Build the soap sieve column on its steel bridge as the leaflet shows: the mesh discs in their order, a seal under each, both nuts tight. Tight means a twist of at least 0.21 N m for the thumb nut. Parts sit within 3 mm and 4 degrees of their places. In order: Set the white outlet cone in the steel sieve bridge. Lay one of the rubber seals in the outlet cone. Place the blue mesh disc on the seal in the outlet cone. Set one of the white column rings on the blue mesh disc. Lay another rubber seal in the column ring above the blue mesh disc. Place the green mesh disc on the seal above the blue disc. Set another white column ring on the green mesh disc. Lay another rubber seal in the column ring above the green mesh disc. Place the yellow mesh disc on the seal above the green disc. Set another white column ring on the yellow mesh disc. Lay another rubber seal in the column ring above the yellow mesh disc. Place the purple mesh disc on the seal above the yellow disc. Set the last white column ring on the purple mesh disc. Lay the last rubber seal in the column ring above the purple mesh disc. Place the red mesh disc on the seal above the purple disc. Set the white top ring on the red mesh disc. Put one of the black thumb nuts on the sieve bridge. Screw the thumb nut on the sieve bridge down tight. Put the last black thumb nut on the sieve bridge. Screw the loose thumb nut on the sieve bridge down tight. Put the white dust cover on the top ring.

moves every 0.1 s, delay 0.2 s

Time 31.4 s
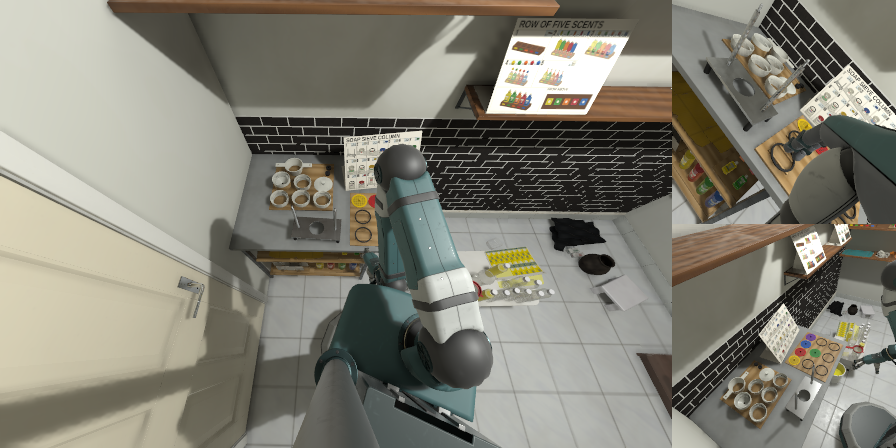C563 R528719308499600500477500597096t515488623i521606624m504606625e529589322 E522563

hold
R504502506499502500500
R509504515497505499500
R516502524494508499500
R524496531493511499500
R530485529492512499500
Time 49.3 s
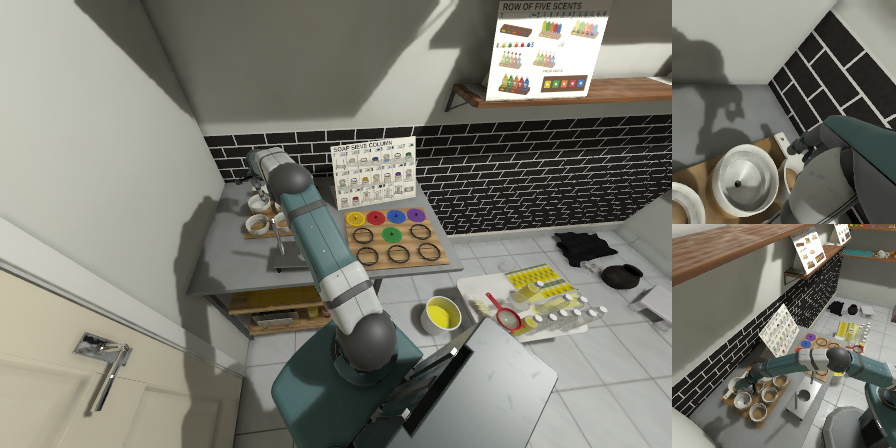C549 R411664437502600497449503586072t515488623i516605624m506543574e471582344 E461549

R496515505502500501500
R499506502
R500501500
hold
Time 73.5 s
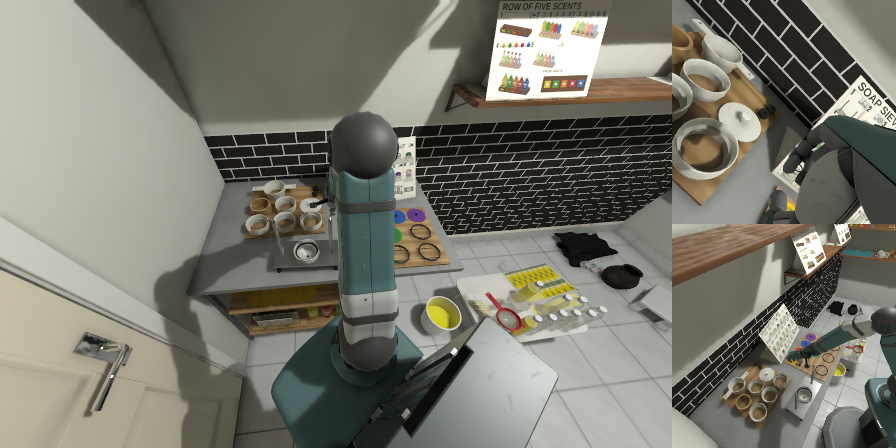C549 R495662410501600506488495599012t517528606i517566608m507544575e506544320 E461549

R555512515500511500500
R556512514501511500500
R556512513501511500500
R555513513501511500500
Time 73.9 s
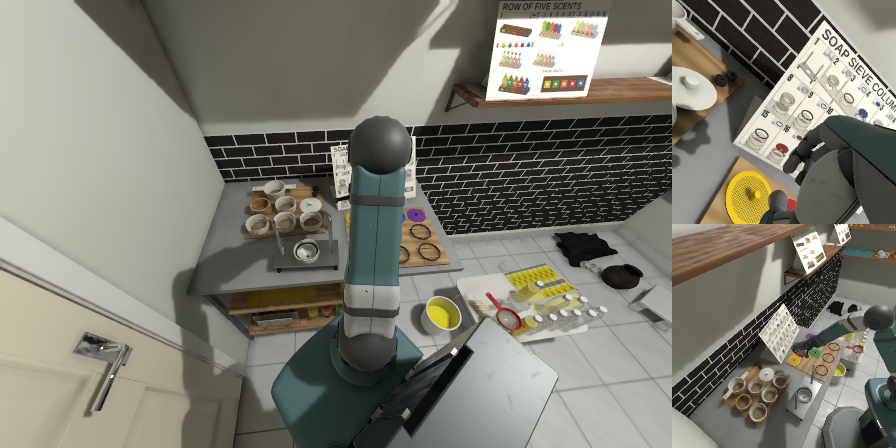C549 R517667417502600505505495600012t517528606i517566608m507544575e513548327 E461549

R555514513501510500500
R555515513500510500500
R554515514500509500500
R553516515501509500500
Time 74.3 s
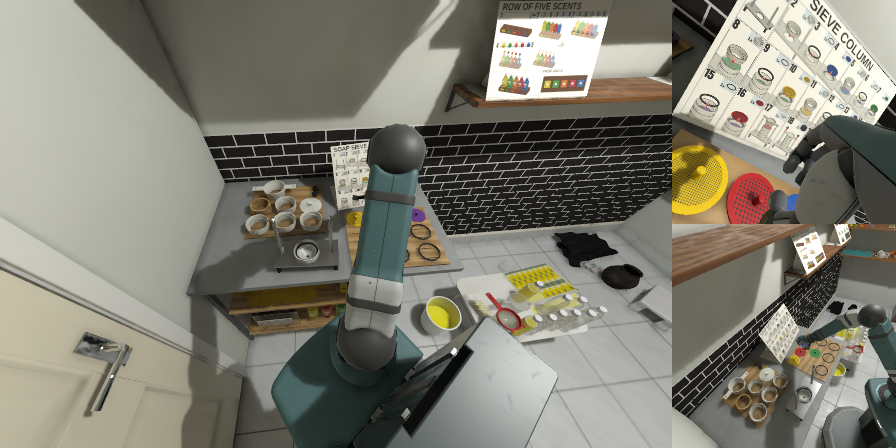C549 R540672423502600506521494598012t517528606i517566608m507544575e522554333 E461549

R551518514501508500500
R545520513501507500500
R537521511501506500500
R525520507
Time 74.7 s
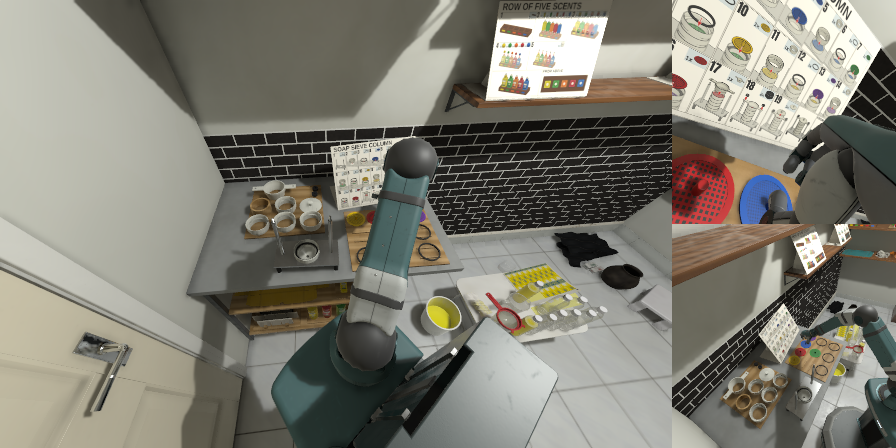C549 R561679429502600505534494594012t517528606i517566608m507544575e532564340 E461549

R513518503
R505511500500501500500
R502504499
R501500500
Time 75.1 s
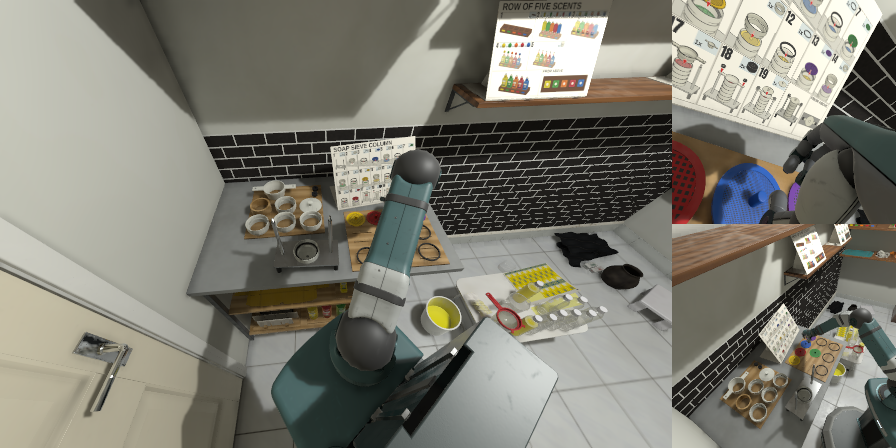C549 R570688432502600505538494592012t517528606i517566608m507544575e538572345 E461549

hold
R500501500
R500509500
R500518500501499499500
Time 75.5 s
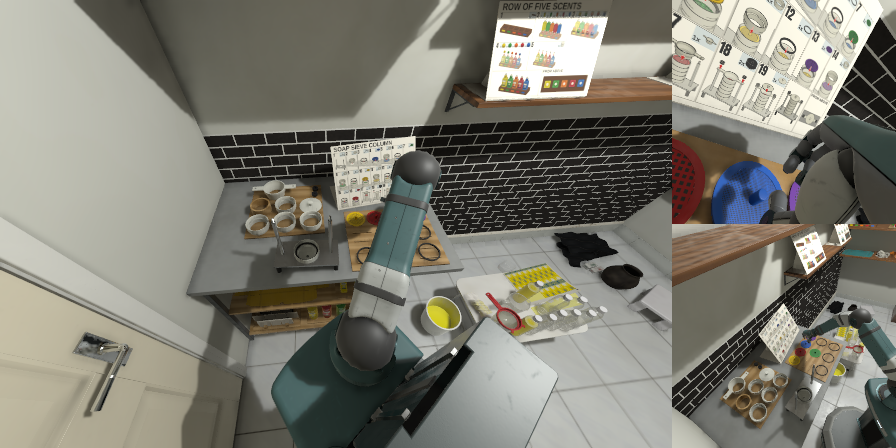C549 R571688432502600505538494592012t517528606i517566608m507544575e539573345 E461549

R500521500
R500518500500500500500
R500511500
hold
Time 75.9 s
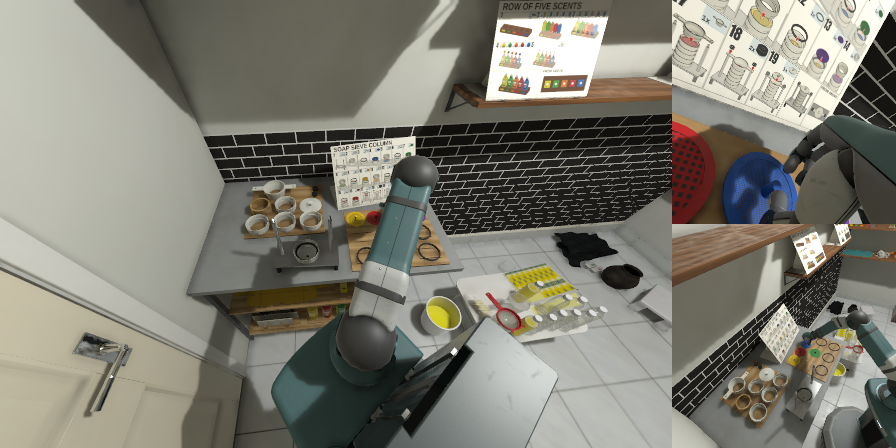C549 R571695432503600506538494592012t517528606i517566608m507544575e539577347 E461549

hold
hold
Rt501505500i501495500
hold
Ri500495500
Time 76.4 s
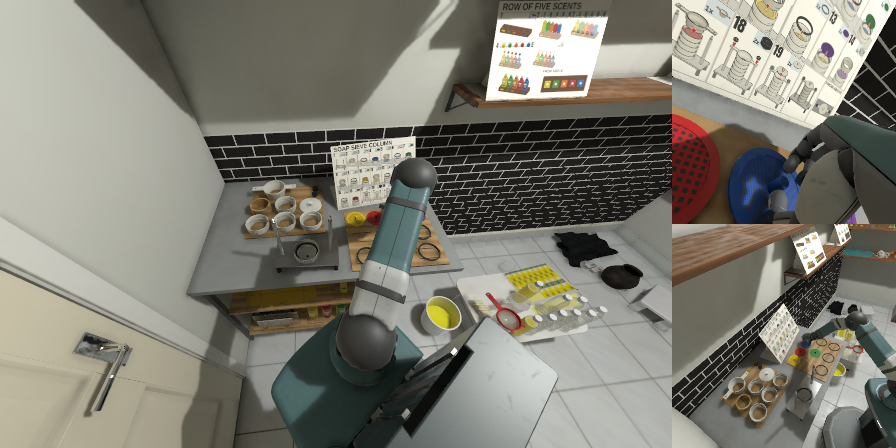C549 R571697432502600506538494592012t517528606i517566608m507544575e540579348 E461549

Ri500495500
Ri500495500
Rt500497500i501495500
Rt500496500i501495500
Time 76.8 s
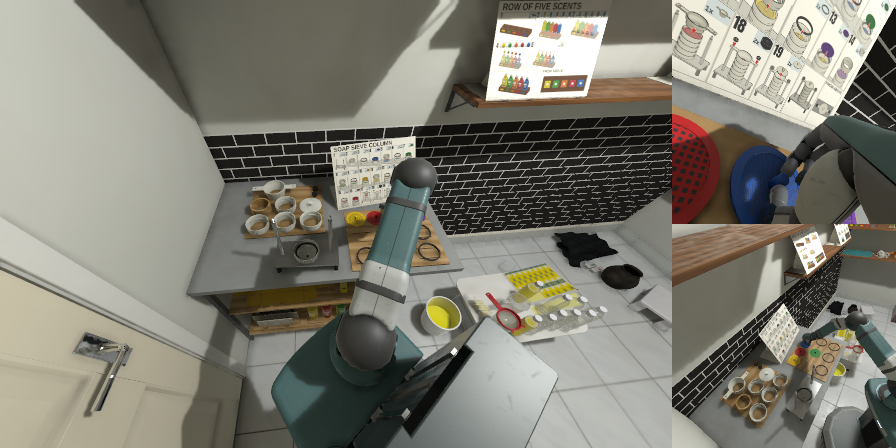C549 R571697432502600506538494592004t518533606i518560608m507544575e540579348 E461549

Ri501495500
Ri501495499
Rt500502500i500499499
Rt500506499i500498498m500500497
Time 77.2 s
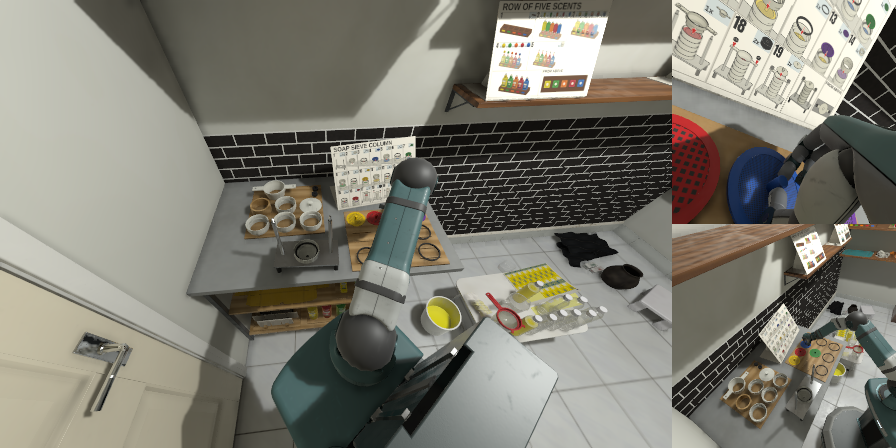C549 R571697432502600506538494592005t518529606i519554608m507544575e540579348 E461549

hold
Ri500496498m500500497
Ri501495498m500500497
Rm500500497
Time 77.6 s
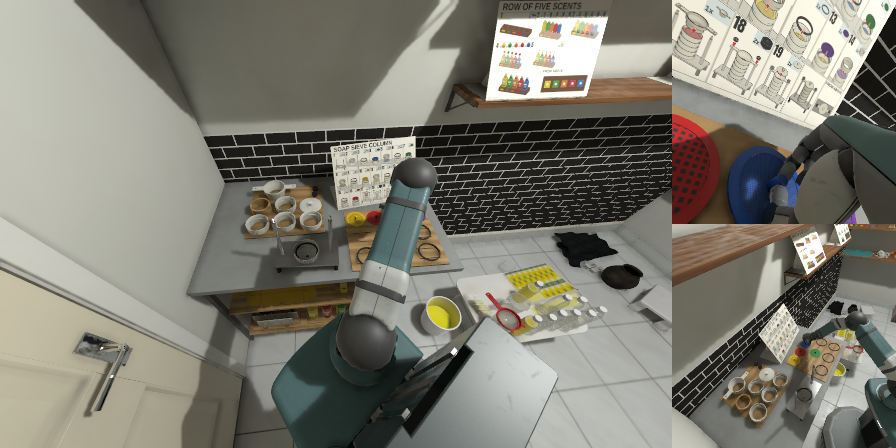C549 R571697432502600506538494592001t518533606i519555608m507544572e540579348 E461549

Rt500502498m500500497
Ri501494497m500500497
R499494500t500503498m500500497
R498484499m500500497
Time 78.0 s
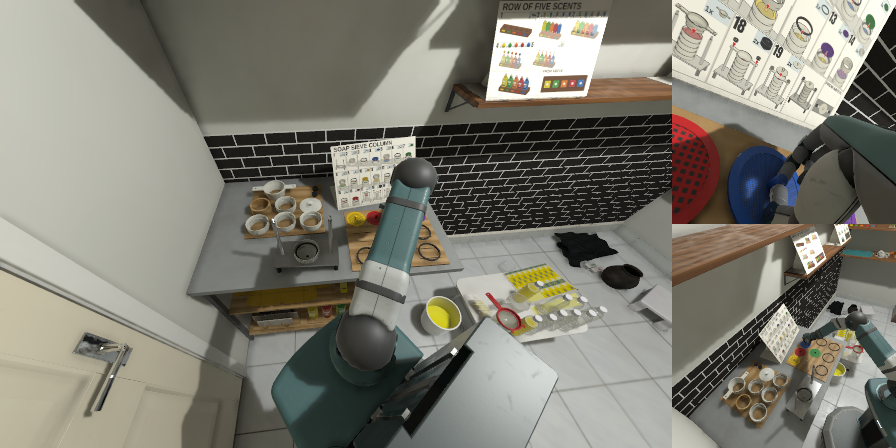C549 R571697432502600506538494592001t518533607i519555608m507544569e540579348 E461549

R491475496500499500500m500500497
R478471492500497500500m500500497
R465472488500495500500m500501498
R457476485500494500500t500504497i502493496m500501498
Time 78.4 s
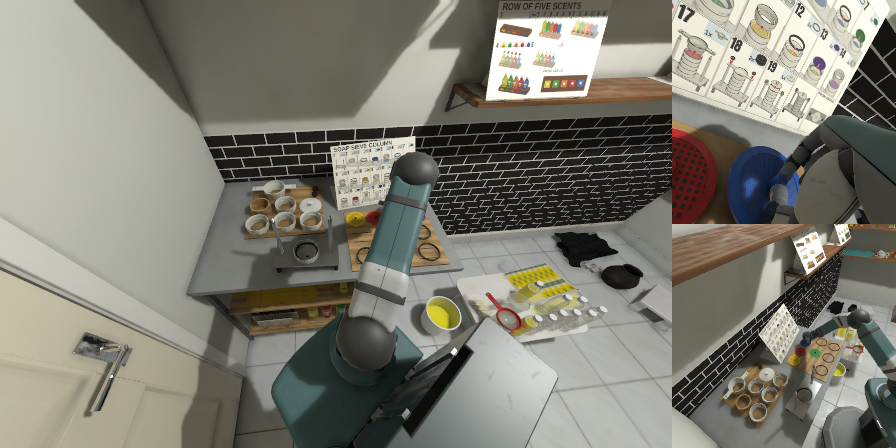C549 R568689431502600506537494593001t518533607i519555608m507544565e538574346 E461549

R453479484499493500500t500505497i502492496
R451481484498492500500i502491495
R451481483498492501500
R451481482498492501500i500492495
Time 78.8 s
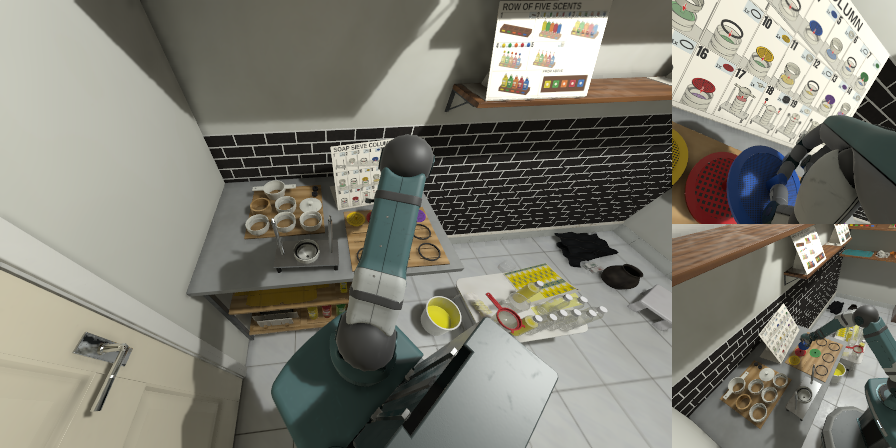C549 R550679424502600506527494596001t518534607i520555609m507545563e530562339 E461549

R451481481498491501500t500505496
R451481480497491501500
R450481480497491501500
R450481480497490501500
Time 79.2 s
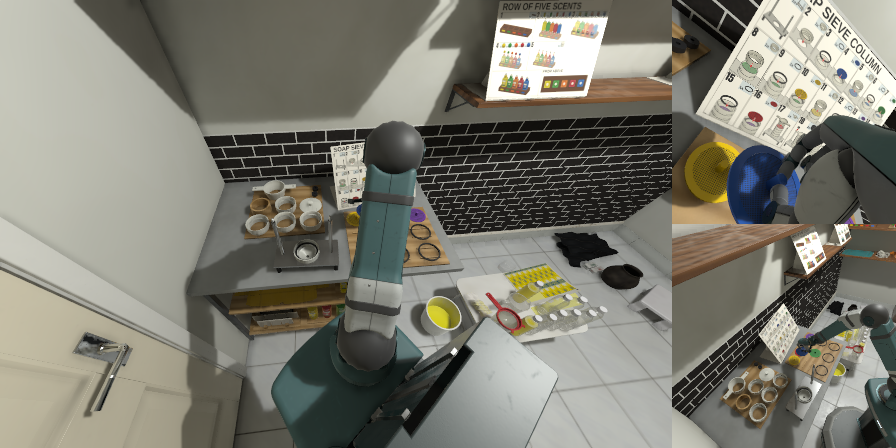C549 R529671416501600504515496599001t518534607i520555609m507545563e520552331 E461549

R450481480497490500500
R451482479497490500500
R450482479498490501500
R450482479498489501500
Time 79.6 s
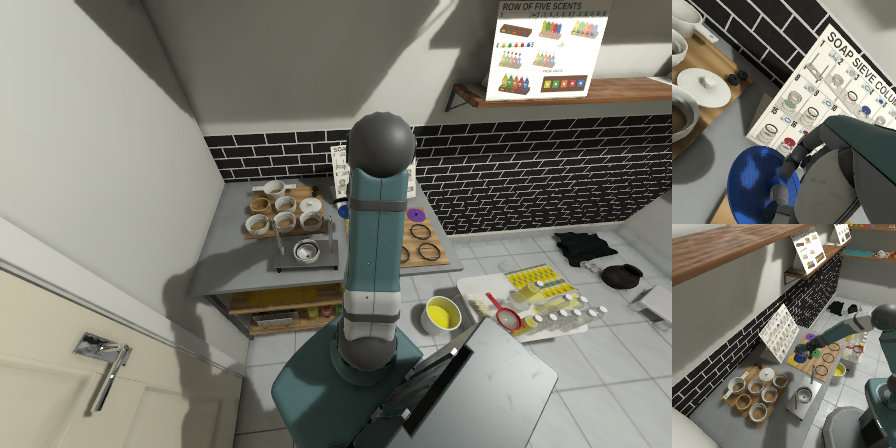C549 R509662407501600500501500600001t518534607i519555609m507545563e512545321 E461549

R449484477498488500500
R449486476499488500500
R451492472500488501500
R453499467501488501500
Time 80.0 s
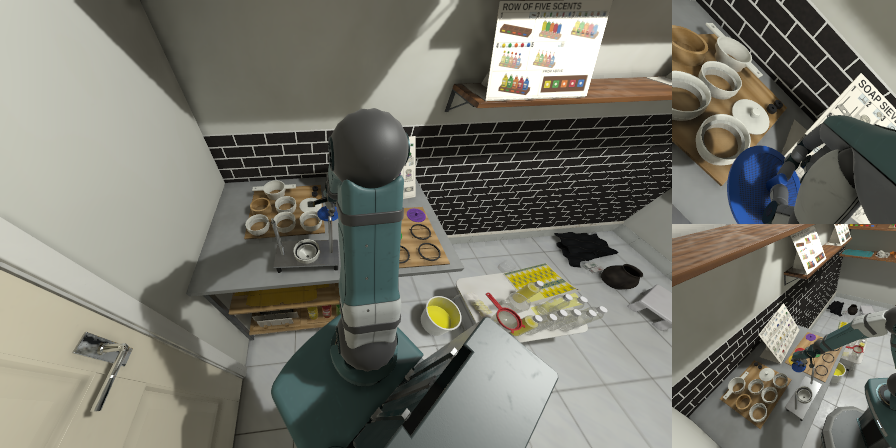C549 R489655397501600498484502599001t518534607i519555609m507545563e507539311 E461549

R460510464502489501500
R469524463504491502500
R480533467504493502500
R491536474504496502500
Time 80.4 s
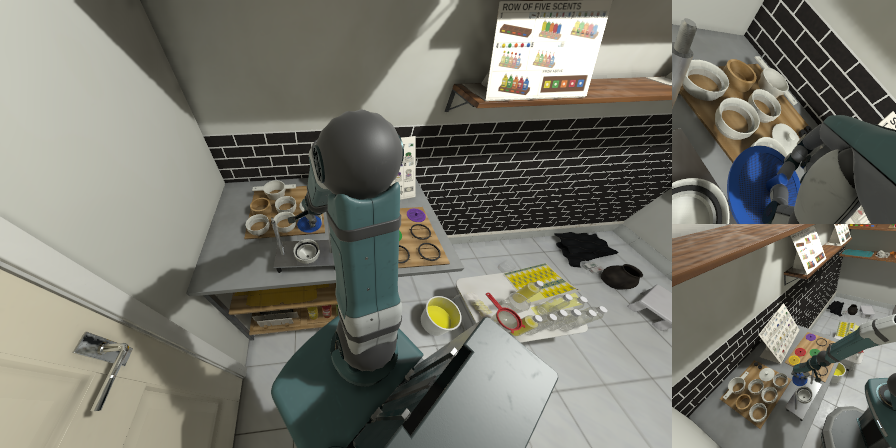C549 R472657384500600501468499595001t518534607i519555609m507545563e503537304 E461549

R497533483503499502500
R499527491
R499517496
R499507498
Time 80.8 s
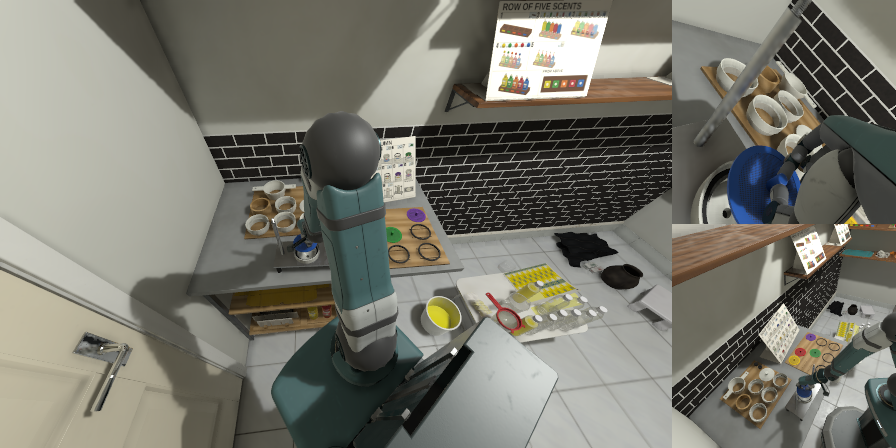C549 R469672374498600507463493593001t518534607i519555609m507545563e498540310 E461549

hold
R500500500500500500500
hold
R501504501
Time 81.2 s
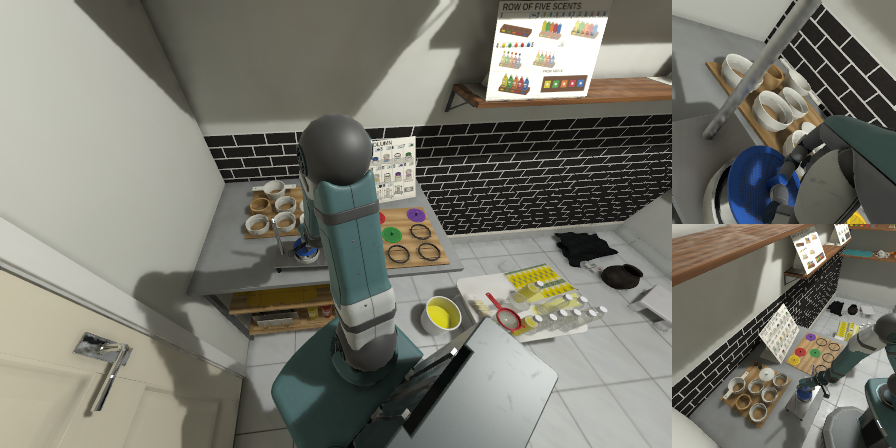C549 R469675374497600506463493593001t518534607i519555609m507545563e496542315 E461549

R502510501
R502513501500500499500
R501511500
R500508499
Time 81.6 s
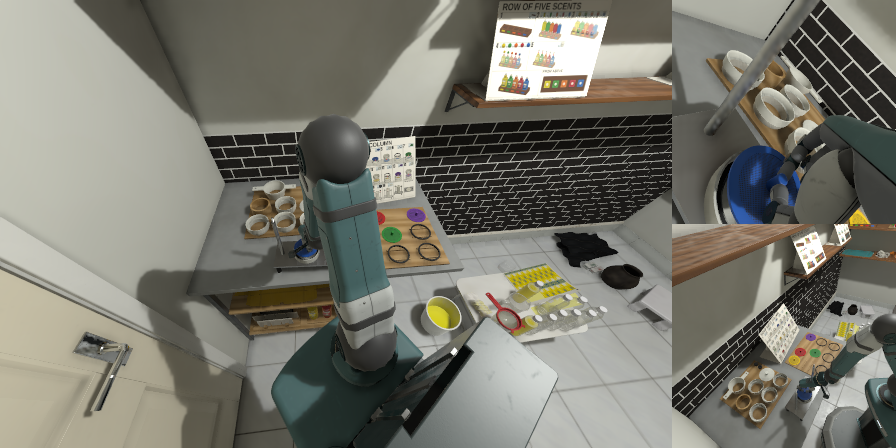C549 R469678374498600506463493593001t518534607i519555609m507545563e495544317 E461549

R500505500
R500504501500500500500
R500505500
R500506500
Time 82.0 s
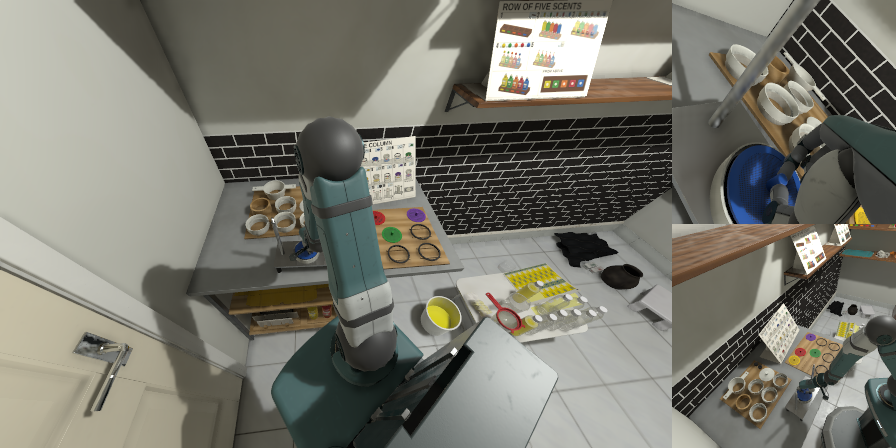C549 R469681374498600506463493593001t518534607i519555609m507545563e494546320 E461549

R500506500
R500504500
hold
hold
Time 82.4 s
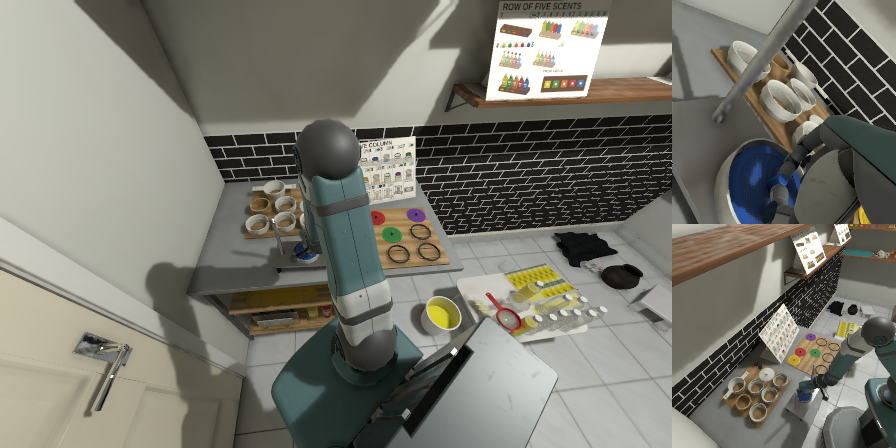C549 R469683374498600506463493593001t518534606i519555608m507545563e493548323 E461549

Rt500503498i500496498
Rt500499500i500499500
Rt500497500i500502500
Rt500495502i500504500
Rt499491500i499512499m500499503
Rt500493501m500499507
Rt500498499i499507499m500498507
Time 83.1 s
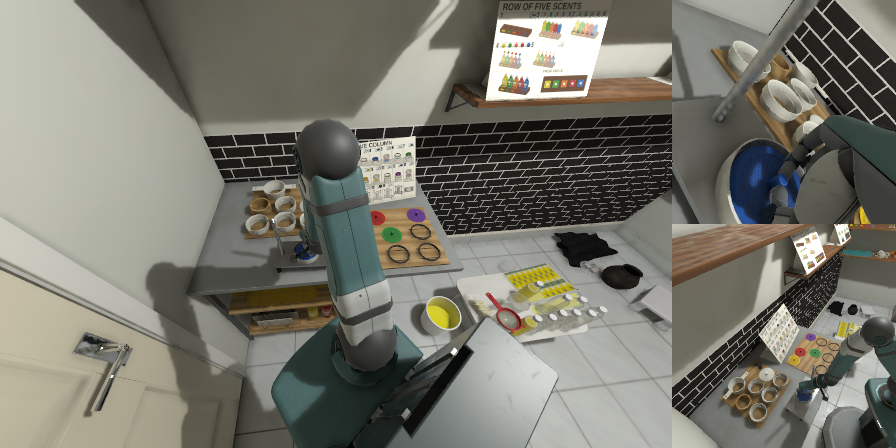C549 R469683374498600506463493593005t518531607i519557609m507545563e493548323 E461549

Rt500502499m500499507
R500496500m499500505
R500489500
R500484500m500501502
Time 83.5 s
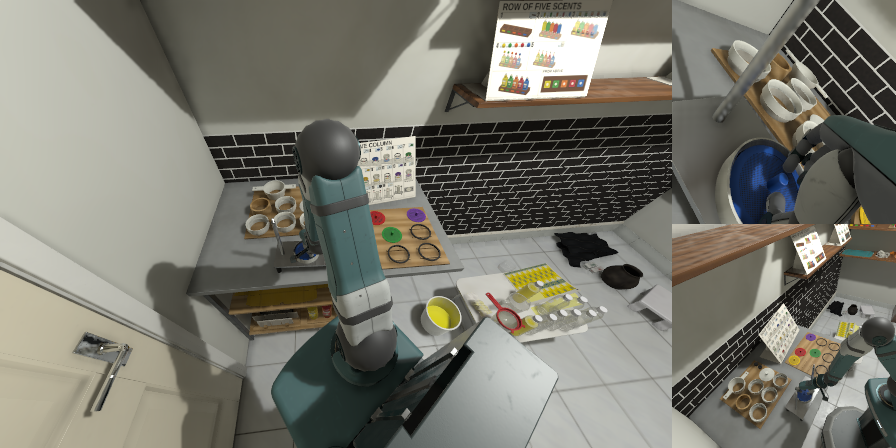C549 R469683374498600506463493593014t517526607i518567608m507543570e493548323 E461549

R500483500
R500487500m500500501
hold
hold
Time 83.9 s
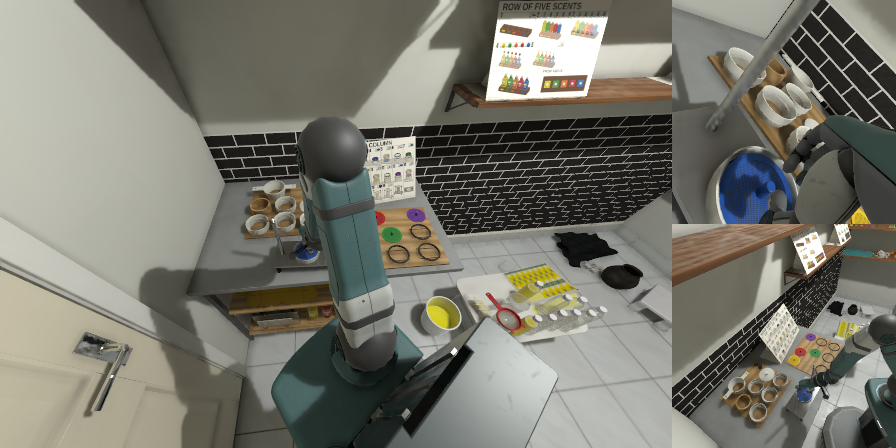C549 R469677374498600507463493593013t517528606i518567607m506544573e495544318 E461549

R500500500
hold
R499495502t499489502i498512500
R497486507499500500500t498485510i497521514
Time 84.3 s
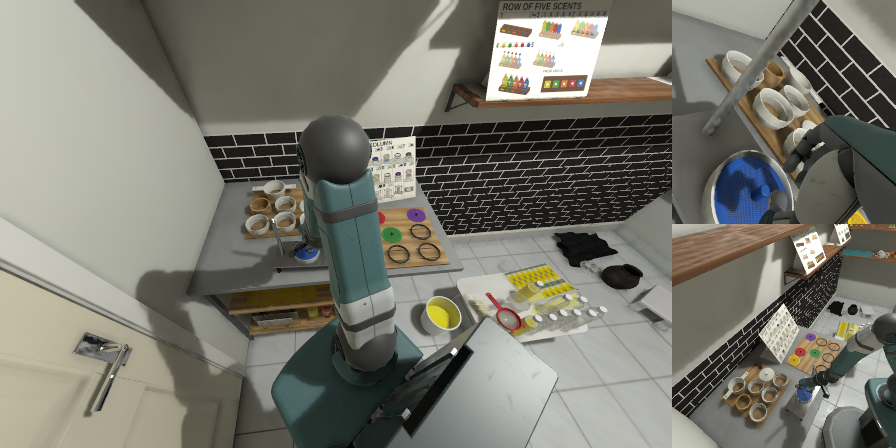C549 R469676374498600506463493593012t517528606i518567607m506543574e496543316 E461549

R493483518498500499500t499477517i498531518
R488487533497500499500t499471515i499529513
R489495545497502499500t500475507
R495502552498504499500
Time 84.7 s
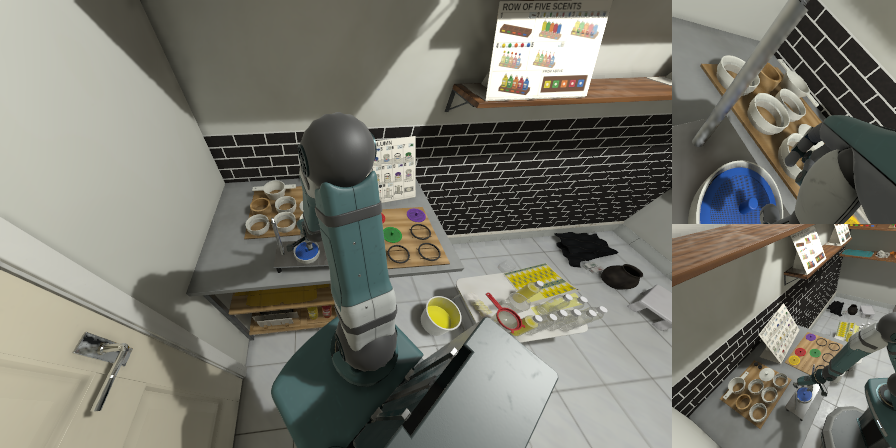C549 R468671378499600505463495593037t516513616i515588621m506543574e497541313 E461549

R502506554499505500500
R506509554500505500500t499497499
R507511550500505500500
R508512546500504500500
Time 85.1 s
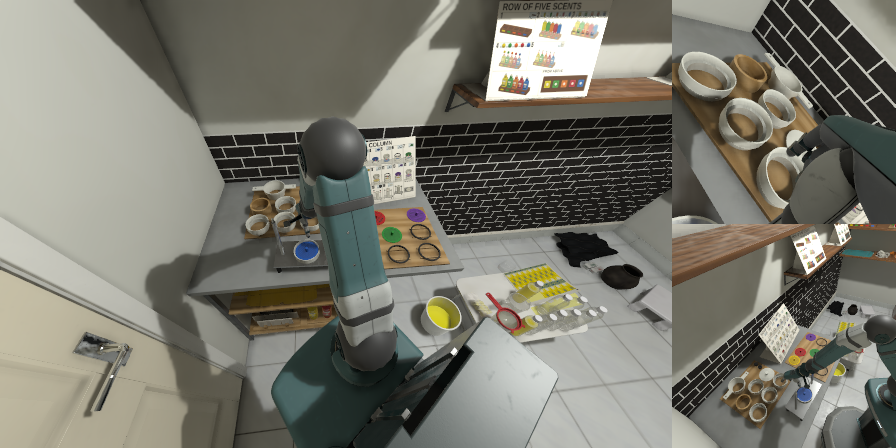C549 R465671399500600501467499595069t516489623i515604624m506543574e495548323 E461549

R506514535500503500500
R505516521
R503513509
hold
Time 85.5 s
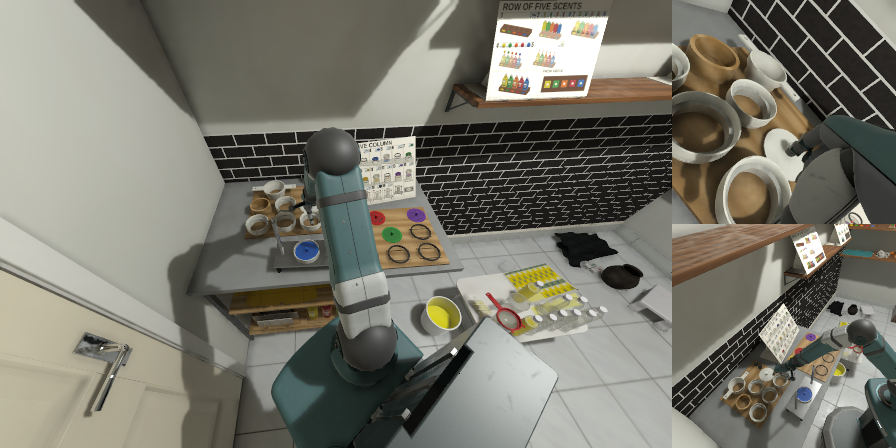C549 R468677418500600499473501596071t515488623i515604624m506543574e495557335 E461549

hold
hold
R500500500
hold
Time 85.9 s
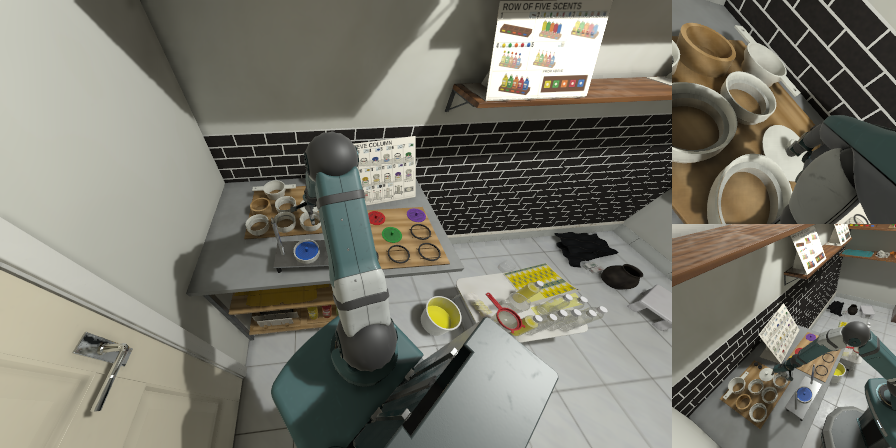C549 R468680420500600500474500596071t515488623i515604624m506543574e494560338 E461549

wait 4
R500509500
R500518501
R500521501
R500517500
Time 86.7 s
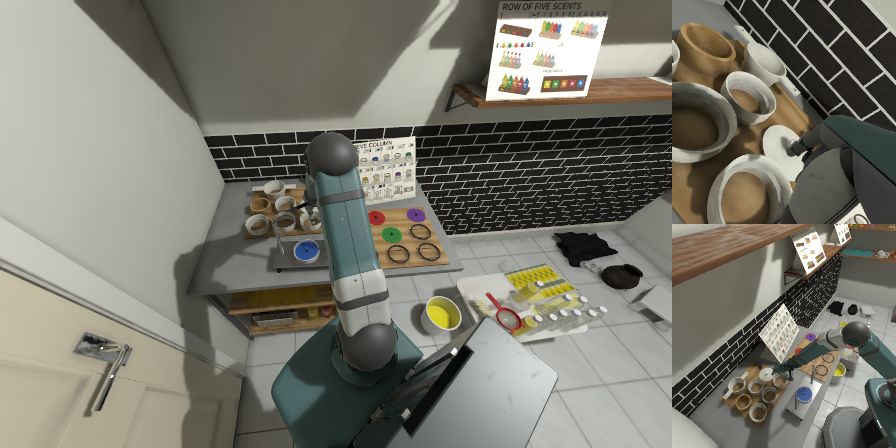C549 R468680420500600500474500596071t515488623i515604624m506543574e494561339 E461549

R500510499
hold
hold
Ri500502499
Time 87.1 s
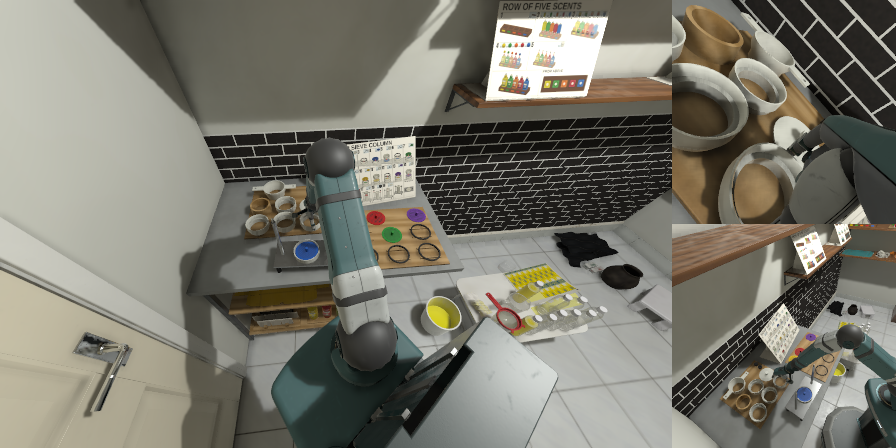C549 R468688420500600500474500596071t515488623i515604624m506543574e493565342 E461549

hold
Ri500503499
Rt500511502i500499500
Rt500517501
Rt501515501i500498501
Rt500506502i500491503m500500499
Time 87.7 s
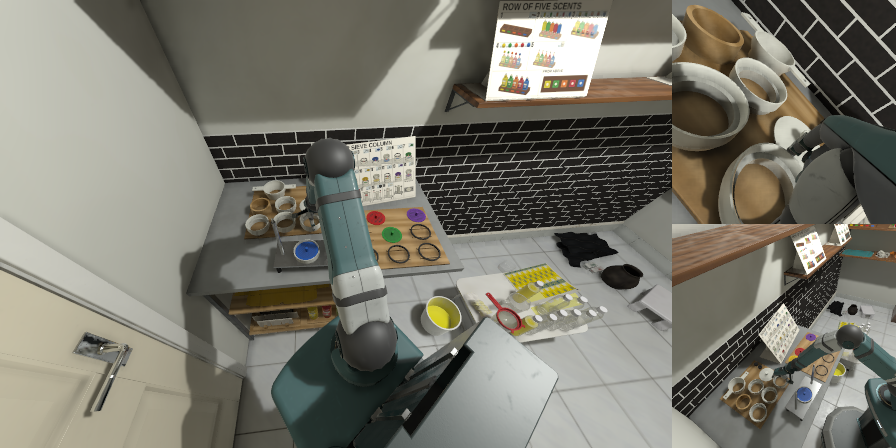C549 R468688420500600500474500596070t515489623i515605624m506543574e493565342 E461549

Rt500506502i500481505m500500497
Rt500509503i501478506
R500500500500500500500t500514502i500483504m500500497
Rt500516502i500486503m500500497
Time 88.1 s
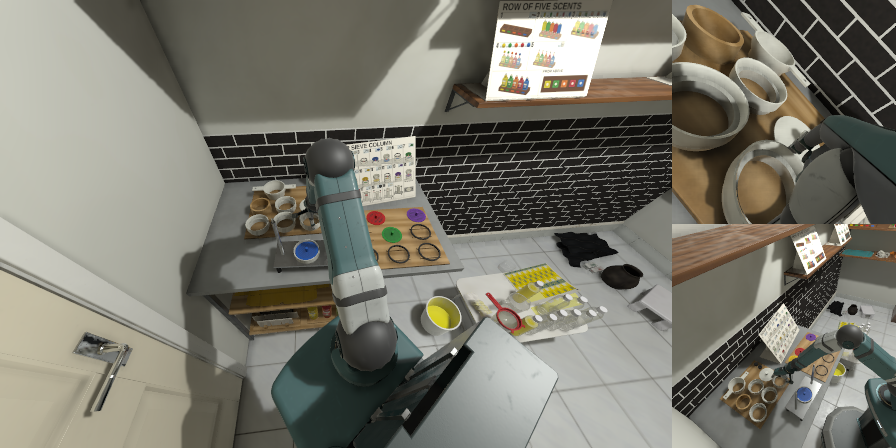C549 R468688420500600500474500596066t515494624i515605624m506543573e493565342 E461549

Rt500517503m500500497
Ri500488503m500500497
hold
Rm500500497
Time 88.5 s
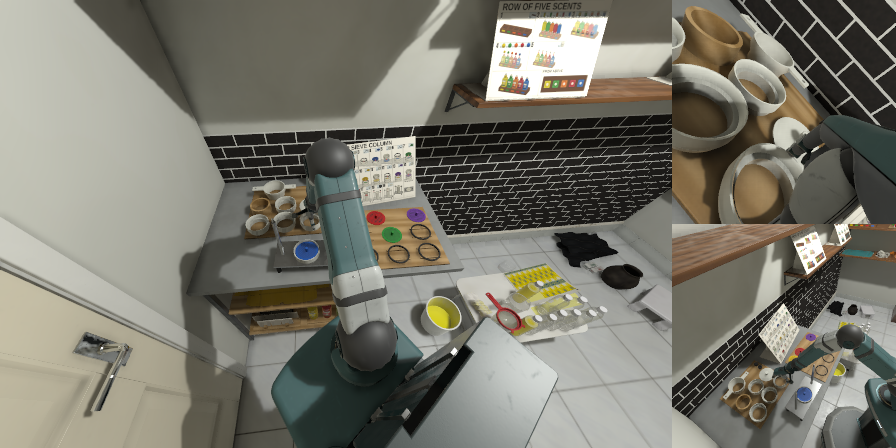C549 R468688420500600501474499596067t515491623i515601625m506543569e493565342 E461549

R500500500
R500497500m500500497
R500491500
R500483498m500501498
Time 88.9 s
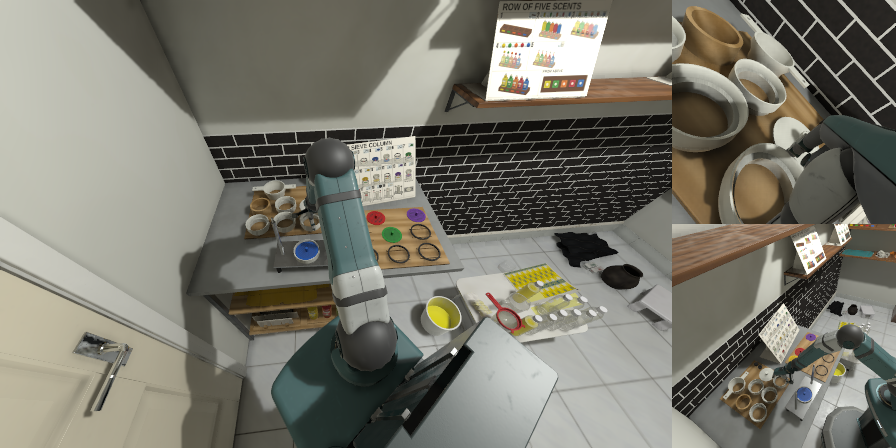C549 R468688420500600501474499596067t515491624i515602625m506543566e493565342 E461549

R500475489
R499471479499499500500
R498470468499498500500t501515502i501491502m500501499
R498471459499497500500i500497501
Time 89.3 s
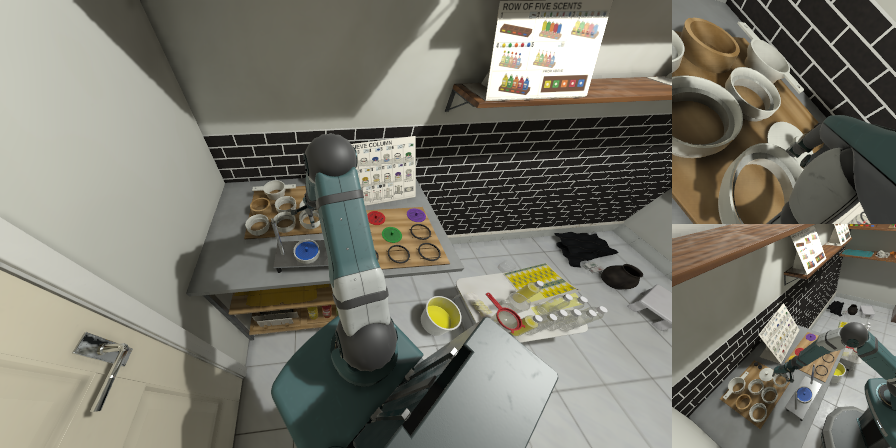C549 R468681418500600500473500596061t515495625i515598626m506544564e494560338 E461549

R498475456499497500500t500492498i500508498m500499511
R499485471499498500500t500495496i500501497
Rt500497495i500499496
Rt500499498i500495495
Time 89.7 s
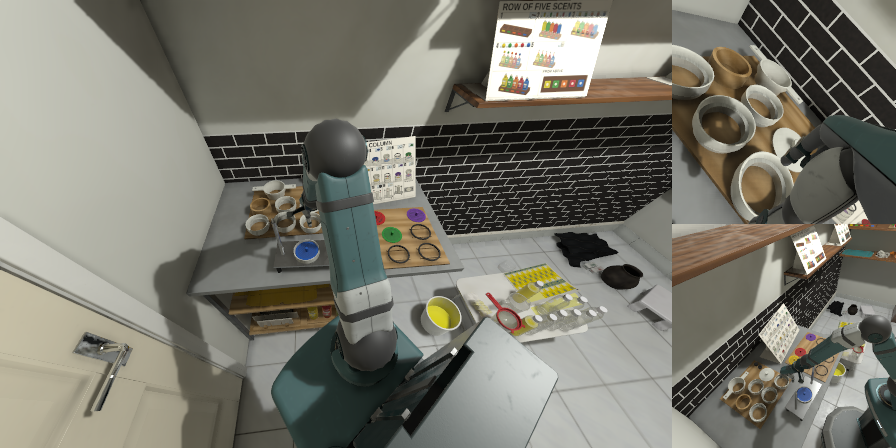C549 R467669402500600500470500595044t516508627i515590628m506544564e496547324 E461549

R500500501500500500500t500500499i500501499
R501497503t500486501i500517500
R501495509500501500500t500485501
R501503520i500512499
